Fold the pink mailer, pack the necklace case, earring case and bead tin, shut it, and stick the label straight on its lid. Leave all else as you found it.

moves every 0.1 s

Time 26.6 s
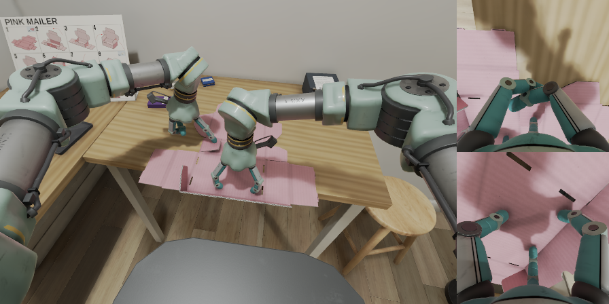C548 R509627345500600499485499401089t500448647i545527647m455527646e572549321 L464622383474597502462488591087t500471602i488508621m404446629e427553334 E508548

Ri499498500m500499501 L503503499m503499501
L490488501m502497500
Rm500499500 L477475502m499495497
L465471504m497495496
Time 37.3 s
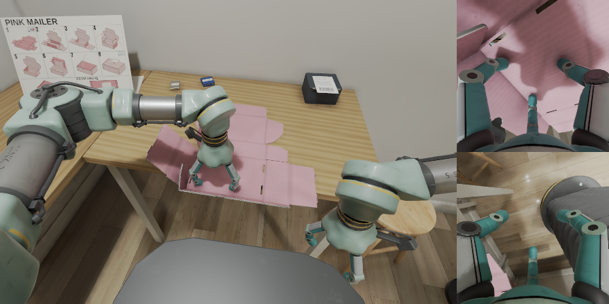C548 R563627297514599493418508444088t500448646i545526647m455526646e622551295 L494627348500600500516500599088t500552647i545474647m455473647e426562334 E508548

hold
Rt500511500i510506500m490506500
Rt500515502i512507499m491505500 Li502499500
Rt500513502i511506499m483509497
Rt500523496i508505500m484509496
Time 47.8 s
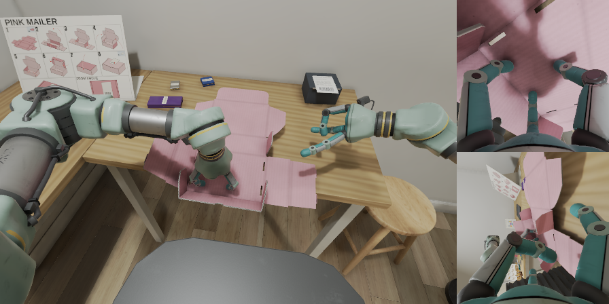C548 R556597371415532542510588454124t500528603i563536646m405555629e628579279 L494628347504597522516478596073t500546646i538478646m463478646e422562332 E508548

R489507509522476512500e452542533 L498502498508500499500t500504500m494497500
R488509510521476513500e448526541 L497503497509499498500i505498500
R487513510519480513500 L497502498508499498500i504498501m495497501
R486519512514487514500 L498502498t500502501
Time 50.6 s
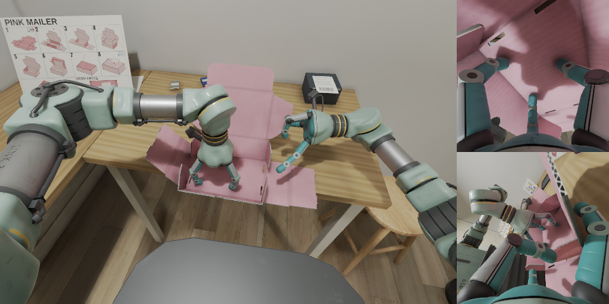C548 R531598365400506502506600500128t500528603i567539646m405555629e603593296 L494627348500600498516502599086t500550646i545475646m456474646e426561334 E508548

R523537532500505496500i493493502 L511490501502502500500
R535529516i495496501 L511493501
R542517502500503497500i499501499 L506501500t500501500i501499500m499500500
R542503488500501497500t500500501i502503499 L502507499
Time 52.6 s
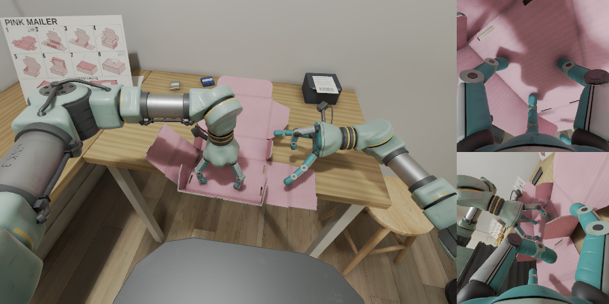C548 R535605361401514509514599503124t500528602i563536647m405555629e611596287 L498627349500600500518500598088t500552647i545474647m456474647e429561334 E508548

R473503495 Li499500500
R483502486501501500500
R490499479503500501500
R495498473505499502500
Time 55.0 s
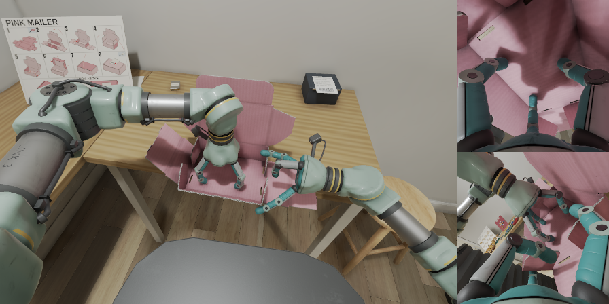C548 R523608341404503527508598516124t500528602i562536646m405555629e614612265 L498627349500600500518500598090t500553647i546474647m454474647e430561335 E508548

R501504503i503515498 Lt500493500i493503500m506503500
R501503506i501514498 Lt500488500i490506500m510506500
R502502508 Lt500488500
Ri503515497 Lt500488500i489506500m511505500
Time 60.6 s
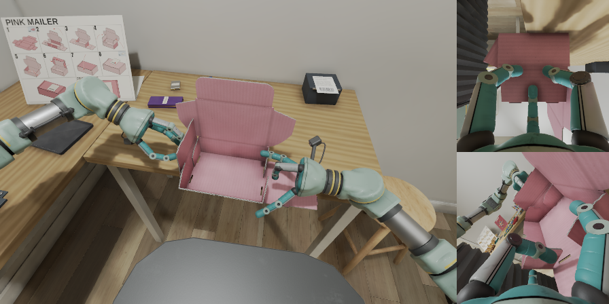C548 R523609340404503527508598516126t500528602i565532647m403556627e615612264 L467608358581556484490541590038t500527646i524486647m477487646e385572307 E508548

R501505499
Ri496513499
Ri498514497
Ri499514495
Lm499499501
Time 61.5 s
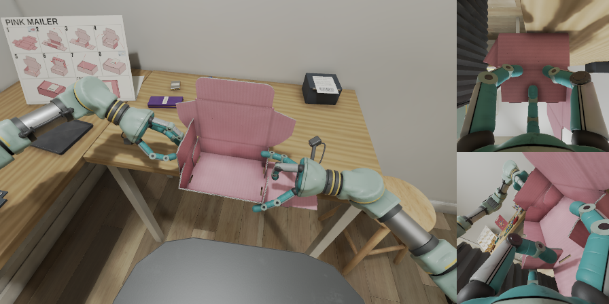C548 R523609340404503527508598516115t500528602i564532645m416549638e615612264 L467608358581556484490541590039t500527646i524486647m476486647e385572307 E508548

Ri496513501m513492508
Ri493511502m516490508
Rt500500499i493511502m516490508
Ri495512501m517490506
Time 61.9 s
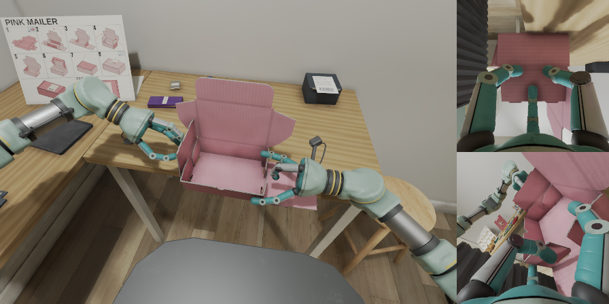C548 R523609340404504527508598516103t500528601i563531648m431539647e615612263 L467608358581556484490541590039t500527646i524486647m476486647e385572307 E508548

Ri497513500m515492505
Ri499514498m510495503
Rt500500499i500515496
hold
Lm500500499
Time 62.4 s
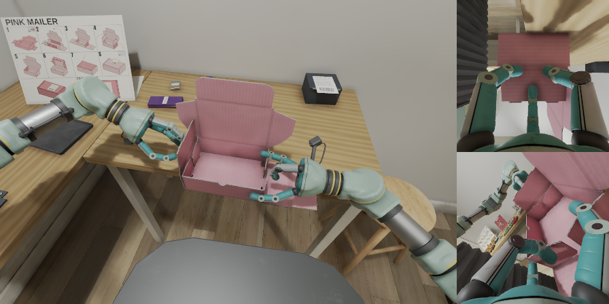C548 R523609340404503527508598516097t500528600i564532647m440535650e615612264 L467608358581556484490541590039t500527646i524486647m476486647e385572307 E508548

hold
R501505500496500501500 L502500499
L508504499
L513509498500501500500m500500501
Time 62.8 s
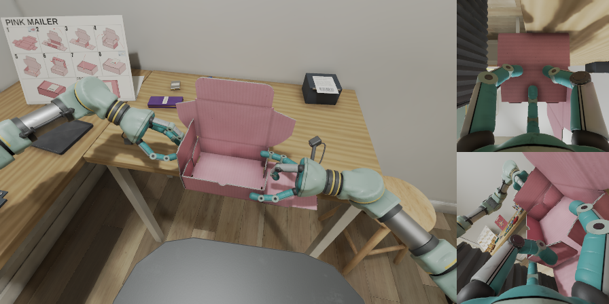C548 R523609340404503527508598516097t500528600i565532647m440534650e615612264 L468608358581556484490541590038t500527646i524486647m477486646e385573307 E508548

L516513497
L516516496500501502500
L515517496501500508500
L513515496503500515500m498499501
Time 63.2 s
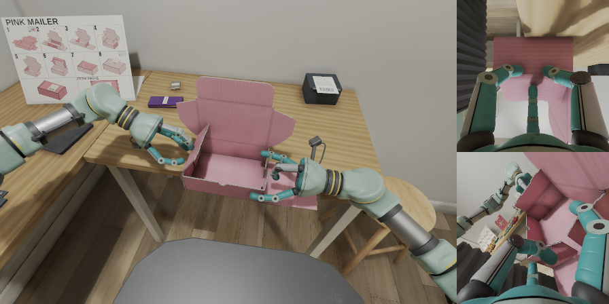C548 R523609340404503527508598516097t500528600i565532647m440534650e615612264 L473613358580557483490541591039t500527646i524486647m475486647e388575309 E508548

L511510497505500523500
L509504497506500527500m502501500
L508499497506500529500m503501500
L508499497506500530500m503501500
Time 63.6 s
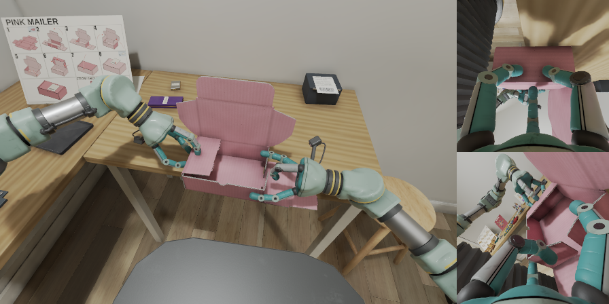C548 R523609340404503527508598516097t500528600i565532647m440534650e615612264 L475615357562578487480531593040t500527646i524487647m474486647e391568314 E508548

L508500498506500530500m503501500
L507503498506500529500m503501500
L506507500506500527500
L505513502505500525500m503502500
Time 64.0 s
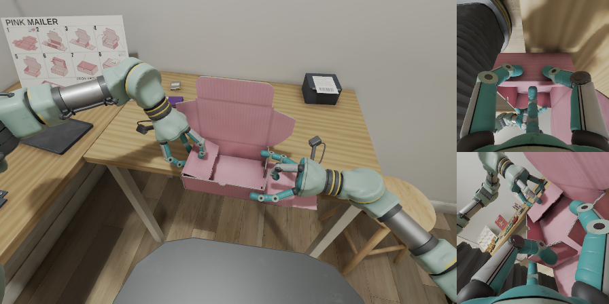C548 R523609340404503527508598516097t500528600i565532647m440534650e615612264 L476616357533594493472517594040t500527646i524486647m476485647e399559322 E508548

L504518504505500522500
L503521505504500519500t500501501i499500500
L501523506504500516500m503503500
L500521506503500514500
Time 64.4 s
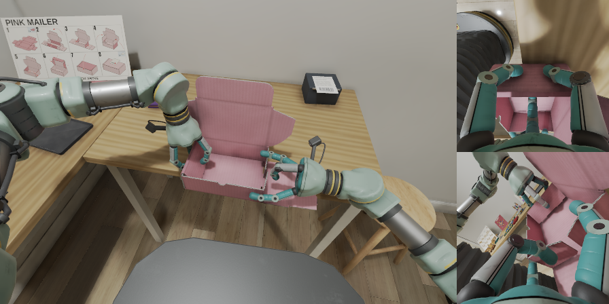C548 R523609340404503527508598516097t500528600i565532647m440534650e615612264 L476622359510599498469505595040t500528647i524486647m476485647e408557328 E508548

L499515504
L499507501501500505500t500499500
Lm502502499
hold
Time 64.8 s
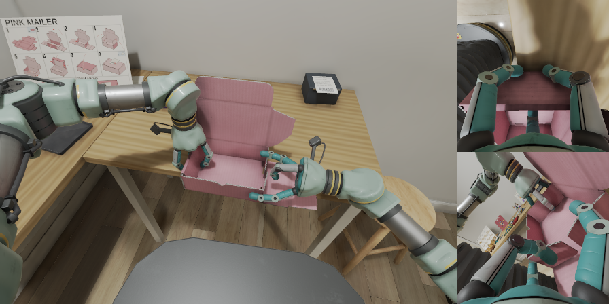C548 R523609340404503527508598516097t500528600i565532647m440534650e615612264 L476626360502600499469501595038t500527647i523486647m477487647e412557330 E508548

hold
hold
Lt500494499i496503500
Lm501500500
Lt500494500i495503500
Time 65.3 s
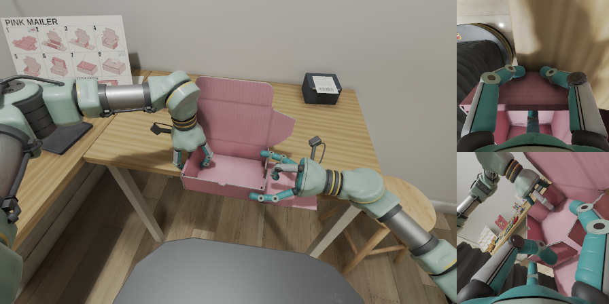C548 R523609340404503527508598516097t500528600i565532647m440534650e615612264 L476626360502600499469501595032t500522646i520489647m477487647e412557330 E508548

Lt500495500i495503500
Lt500495500i495502500
Lt500494500i495503500
Lt500494500i499500500
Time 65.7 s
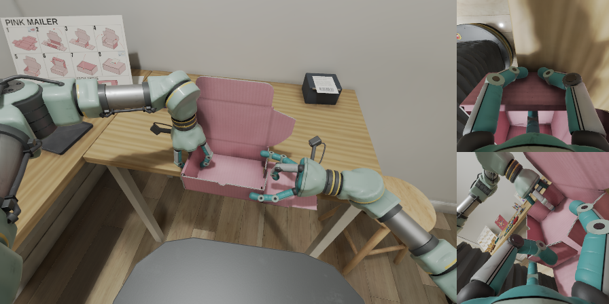C548 R523609340404503527508598516097t500528600i565532647m440534650e615612264 L476626360502600499469501595026t500518648i516491647m476487647e412557330 E508548

Lt500493499
Lt500492499
Lt500492499
Lt500492498
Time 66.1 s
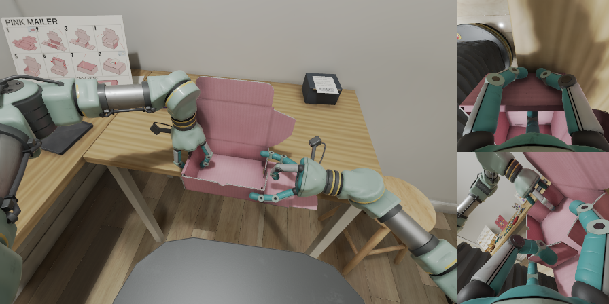C548 R523609340404503527508598516097t500528600i565532647m440534650e615612264 L476626360502600500469501595024t500514649i516491647m476486647e412557330 E508548

Lt500491498
Lt500494498i498501499m502502499
Lt500486492i485509492m515510493
Lt500477485i475515483m527517484
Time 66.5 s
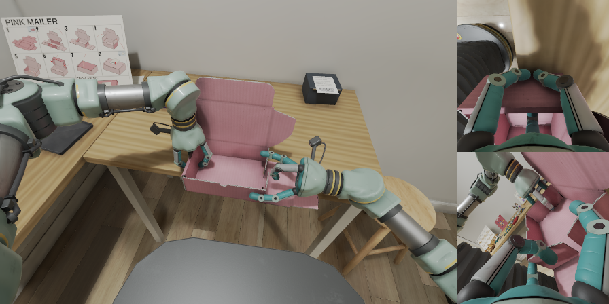C548 R523609340404503527508598516097t500528600i565532647m440534650e615612264 L476627360501600499469501595009t500507646i508495643m483489645e412557329 E508548

L502499499t500473481i472516477m531519478
Lt500478485i479512483m524515483
Li479512483
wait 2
Lt500479486i480512484
Lt500489492i489507492m516510491
Lt500507499i505498501m502503499
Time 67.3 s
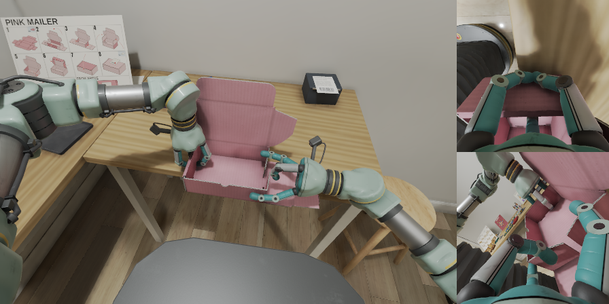C548 R523609340404503527508598516097t500528600i565532647m440534650e615612264 L476627360501600499469501595004t500506644i506497641m486491643e412557330 E508548

Lt500517502i515491505m493497503
Lt500519502i515490505m492496503
Lt500517502i512492504m493495503
Lt500507501m496497502
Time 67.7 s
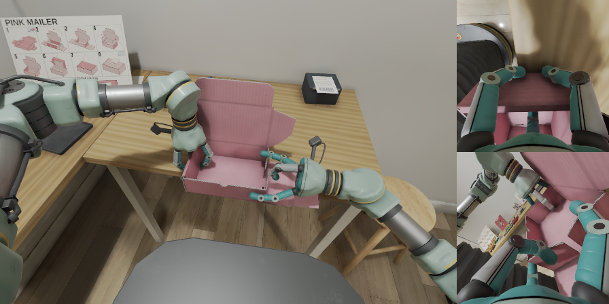C548 R523609340404503527508598516097t500528600i565532647m440534650e615612264 L476626360502600499469501595036t500527646i521488646m477487647e412557330 E508548

Lt500500501
Lt500499500i498501500m502501500
Lt500496498i494504498m508504497
Lt500498500i501500500m503502499
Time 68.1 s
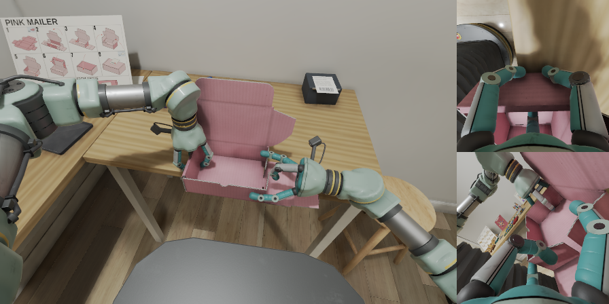C548 R523609340404503527508598516097t500528600i565532647m440534650e615612264 L476626360502600499469501595032t500525646i519489646m478487647e412557330 E508548

Li502499500m502501499
L500497500i503498501
L500488499m502501499
L500477499
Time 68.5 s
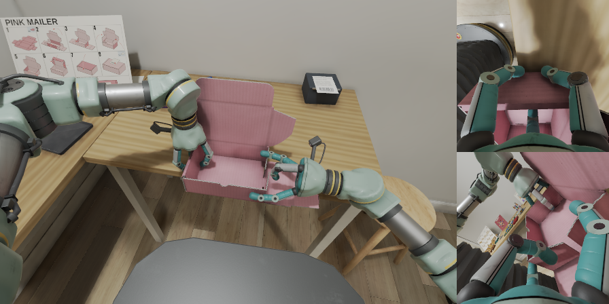C548 R523609340404503527508598516097t500528600i565532647m440534650e615612264 L476626360502600499469501595035t500525647i521488647m477487647e413556330 E508548

L500461499
L499453500
L500457500
L500469500t500501499m503501499
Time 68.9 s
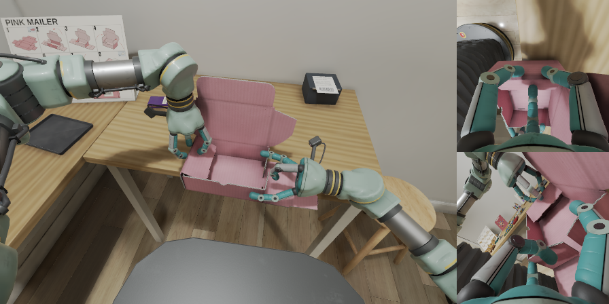C548 R523609340404503527508598516096t500528600i565532647m441533650e615612264 L476611360502600500469501595034t500525647i522488647m479488646e412548330 E508548

L500483499m502501500
Rt500499498i497506500 Lm500500501
Ri496510499
Ri495512499 L500499500m499500500
Ri497513499 Lt500500501m499500500
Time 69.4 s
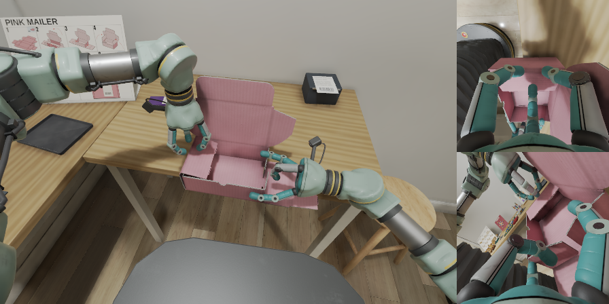C548 R523609340404503527508599515094t500527598i564530647m441533650e615612263 L476608360502600499469501595034t500525646i522488647m479488647e412545329 E508548

Ri500515498
R500504499t500500501i501516498 L501499499t500496501i496503500m505503500
L506499498500499501500t500494500e508495503
L511499497500499502500t500494500i495503500m505503500e513494505
Rt500501502i496507500 L510499497t500494500i495502500m505503500e512498505
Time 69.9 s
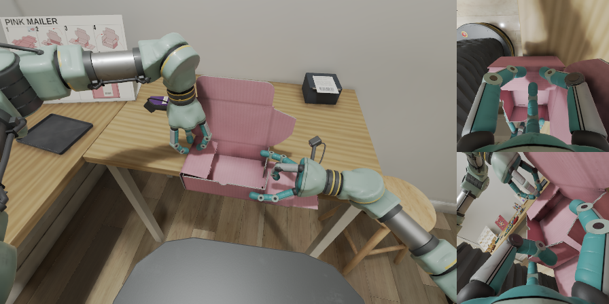C548 R523609340404503527508598516096t500527599i566531647m441533650e615612264 L477608360501600499469501595026t500521647i518490647m483490647e414544330 E508548

Rt500500501i494511499 L506499498t500494500i495502500m505503500e507500503
Rt500499498i494512498 Lt500494500i495503500m505503500
Ri496513497 Lt500494500i495503500m505503500
Ri499514497 Lt500494500i495503500m505503500
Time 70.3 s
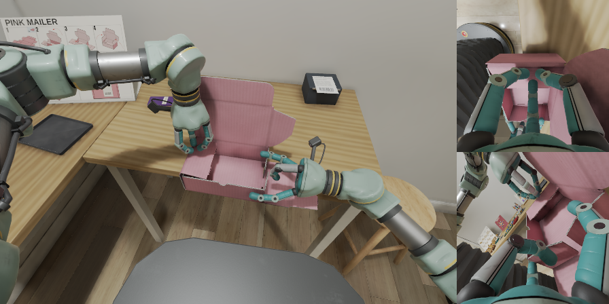C548 R523609340404503527508599515094t500527598i563530646m441533650e615612263 L479608359500600499468501595011t500512647i512493647m489494647e415544331 E508548

Rt500500499i501516498 Lt500494500i495503500m505503500
Lt500494499i495503499m506503499
L500500500i495503499m505503499
L500504500t500495498i495503497m506504497
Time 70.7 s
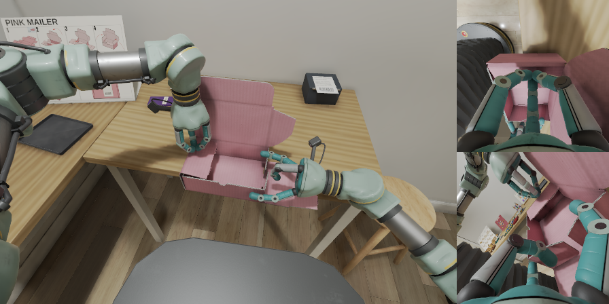C548 R523609340404503527508598516095t500527597i565531646m441533650e615612264 L479608359500600499468500595000t500507647i508495647m493496648e415544331 E508548

L500508499i495503497
L500511499i495503497m506504496
L500510499t500495498
L500512499500500500500t500486492i483510488m518511487
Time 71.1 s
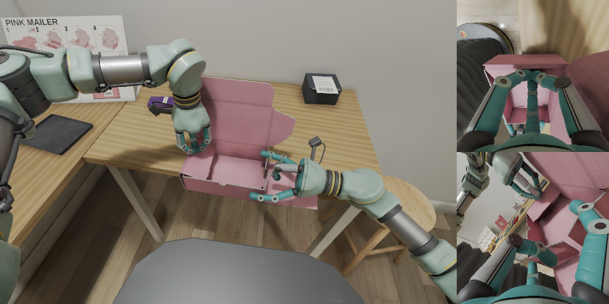C548 R523609340404503527508598516095t500527597i566531646m441533650e615612264 L479610359500600500468500595000t500506647i507495647m494496647e415546331 E508548

L499512499t500477485i473516477m528517476
L498510499t500475482i469519472m532520470
Lm531520471
hold
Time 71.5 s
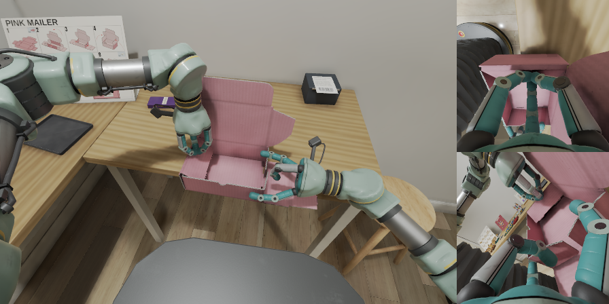C548 R522609340404503527507598516095t500527597i566531646m441533650e614612264 L480612360500600501468500595000t500503645i505495646m495495647e415547331 E508548

Lt500477484
hold
hold
L497503498t500478484i472519474m530520472
L498499497t500490491i482513484m519513483
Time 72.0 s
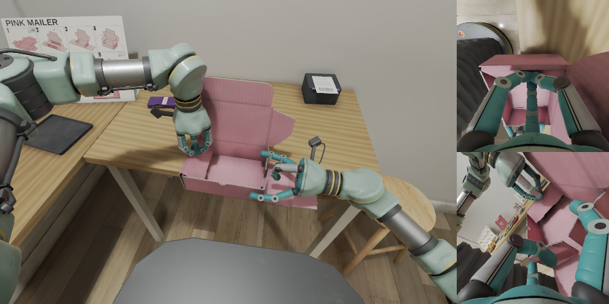C548 R522609340404503527507598516095t500527597i566531646m441533650e614612264 L480612360500600500468500595000t500503645i505495646m495495647e415547331 E508548

L498495496t500510499i503500497m497501496
L498492496t500516501i517492501m483492500
L497492497t500521502i517490502m482490501
L497494498t500518503
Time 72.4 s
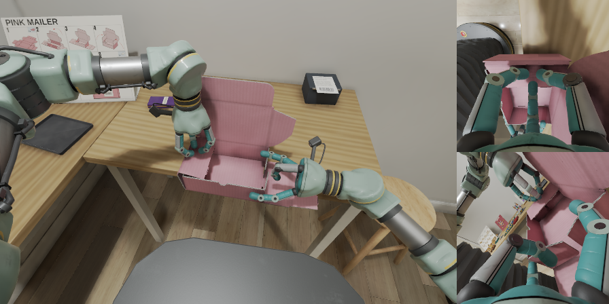C548 R523609340404503527508598516095t500527597i565531646m441533650e615612264 L479610358500600500468500595015t500515645i514492645m486492645e415545331 E508548

L496497499t500513502i507496501
R500504500 L495498499t500508501m498499501
L495498499t500501500m499499501
L495498498t500497500
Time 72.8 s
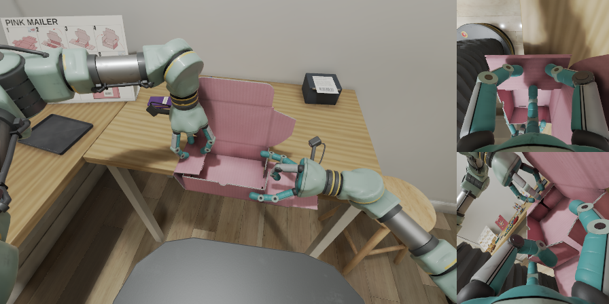C548 R523609340404503527508598515095t500527597i565531646m441533650e615612264 L478609358500600500468500595041t500531647i524486647m477487647e414545330 E508548

L495498498t500496499i496502499m503501499
L495499498t500493498i492505497m508505497
L495499499500500499500t500499500i501500500m499499500
L495500499499500497500
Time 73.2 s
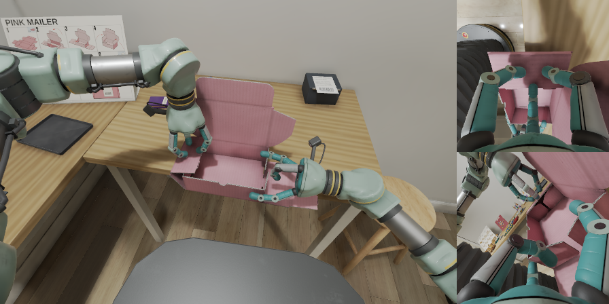C548 R523609340404503527508598515095t500527597i565531646m441534650e615612264 L476609358500600500468500595031t500525646i519489645m481489645e412545330 E508548

L495502498498500490500m494496502
L495505498496500482500i502499501
L495508497495500476500m497498501
L496510498495500473500
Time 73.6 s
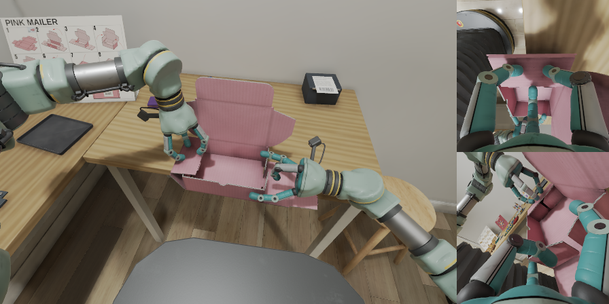C548 R522609340404503526508598516095t500527597i565532646m441534650e615612264 L475610357517598496469509595040t500527646i524487646m475486647e403551325 E508548

L498514498495500476500m501500500
L501519498496500482500
Rt500501502i495508501 L505522497498500496500m502501500
Rt500500499i492510501 L508524496500500510500i503500502
